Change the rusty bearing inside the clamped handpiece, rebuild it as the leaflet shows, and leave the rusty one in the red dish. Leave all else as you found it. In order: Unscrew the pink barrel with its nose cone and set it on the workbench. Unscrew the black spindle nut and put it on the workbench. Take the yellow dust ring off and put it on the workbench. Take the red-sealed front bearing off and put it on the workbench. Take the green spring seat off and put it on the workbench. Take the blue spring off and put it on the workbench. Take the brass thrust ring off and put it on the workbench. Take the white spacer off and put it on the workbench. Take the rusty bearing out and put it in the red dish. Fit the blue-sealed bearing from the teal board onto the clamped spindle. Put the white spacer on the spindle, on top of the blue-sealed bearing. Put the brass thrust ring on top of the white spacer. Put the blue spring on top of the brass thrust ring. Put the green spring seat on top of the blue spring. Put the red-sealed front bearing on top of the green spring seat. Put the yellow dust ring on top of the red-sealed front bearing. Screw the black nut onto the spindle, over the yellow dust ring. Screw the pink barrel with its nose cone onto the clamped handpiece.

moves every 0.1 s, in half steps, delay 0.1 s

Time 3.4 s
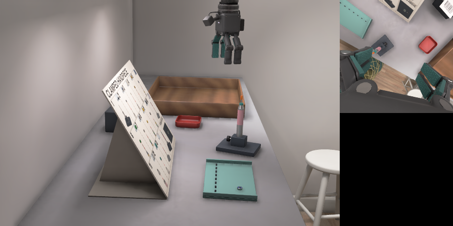C516 R548556599500600500482500598112e652470546

hold
E499510
E495535
E491564
E489583
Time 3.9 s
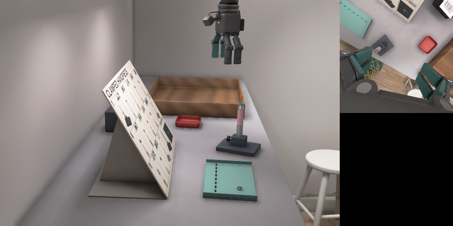C516 R548556599500600500481500598112e652470546

E489580
E493557
hold
hold
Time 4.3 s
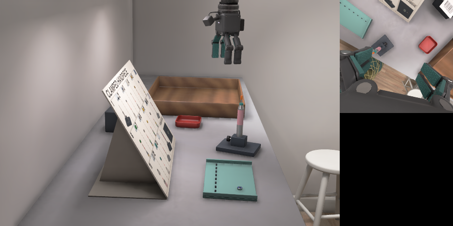C516 R548556599500600500481500598112e652470546

hold
hold
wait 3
R500496500
R500488500e500488500
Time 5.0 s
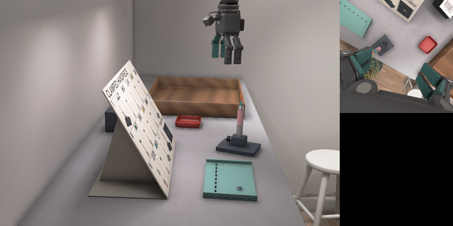C516 R548556599500600500481500598112e652470546

R500478500e500476500
R502468499e500466500
R501462497e500462500
R499452498e502458499
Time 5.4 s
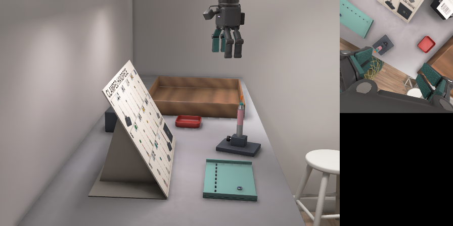C516 R548551599500600500481500598112e652465546

R500448500e503458501
R502452499e503458501
R502458499e500460500
R500460500e500460500
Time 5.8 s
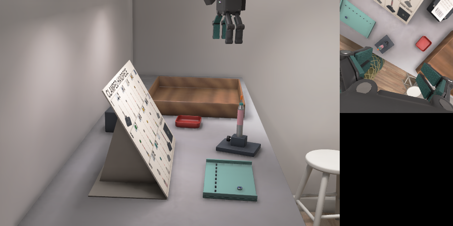C516 R548540599500600500481500598112e653456546

R500462500e498460501
R500460500e500460500
R499460498e500460500
R499458498e500460500
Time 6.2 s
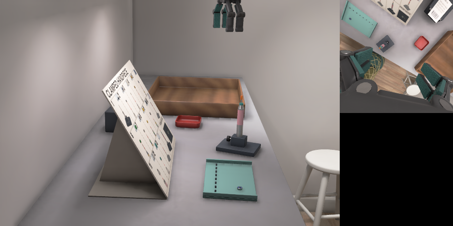C516 R548531599500600500481500598112e653447546

R500460500e500460500
R502460499e500460500
R502460499e500460500
R500458500e500460500
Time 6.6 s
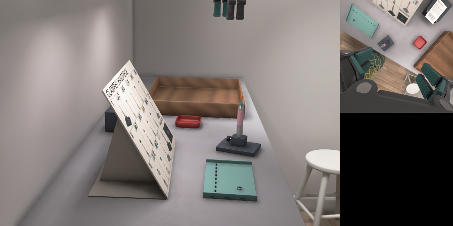C516 R548522599500600500481500598112e653438546

R500462500e498460501
R500462500e500460500
R499460498e500460500
R501456497e500460500
